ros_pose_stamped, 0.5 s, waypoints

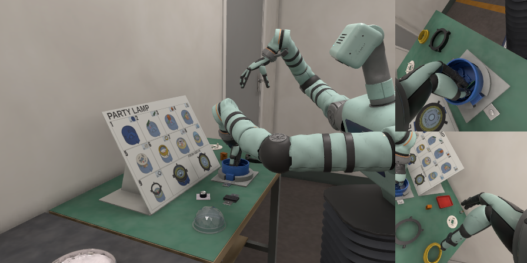R 419 -374 293, 0 0 -100, 100 0 0, 81, tips 13 -10 103, 18 89 104, 3 90 105. L 518 -114 37, 14 27 -95, 40 87 30, 3, tips 13 -29 105, 18 -44 105, 4 -45 106. Camera 582 876 401, 5 -97 -23, -100 -5 -1
right_pose: {position: {x: 0.4187, y: -0.3739, z: 0.2927}, orientation: {x: -0.707, y: -0.707, z: 0.000, w: 0.002}}
right_gripper: {position: 0.0806}
right_thumb: {thumb_x: 0.0126, thumb_y: -0.0103, thumb_z: 0.1033}
right_index: {index_x: 0.0178, index_y: 0.0890, index_z: 0.1043}
right_middle: {middle_x: 0.0034, middle_y: 0.0896, middle_z: 0.1053}
left_pose: {position: {x: 0.5183, y: -0.1139, z: 0.0374}, orientation: {x: 0.214, y: 0.965, z: 0.147, w: 0.040}}
left_gripper: {position: 0.0029}
left_thumb: {thumb_x: 0.0134, thumb_y: -0.0290, thumb_z: 0.1053}
left_index: {index_x: 0.0180, index_y: -0.0442, index_z: 0.1053}
left_middle: {middle_x: 0.0036, middle_y: -0.0448, middle_z: 0.1057}

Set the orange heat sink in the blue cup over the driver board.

right_pose: {position: {x: 0.4185, y: -0.3738, z: 0.2928}, orientation: {x: -0.707, y: -0.707, z: 0.000, w: 0.001}}
left_pose: {position: {x: 0.5149, y: -0.1188, z: 0.0829}, orientation: {x: 0.214, y: 0.965, z: 0.147, w: 0.039}}
left_gripper: {position: 0.0079}
left_thumb: {thumb_x: 0.0128, thumb_y: -0.0293, thumb_z: 0.1042}
left_index: {index_x: 0.0180, index_y: -0.0496, index_z: 0.1053}
left_middle: {middle_x: 0.0036, middle_y: -0.0487, middle_z: 0.1056}
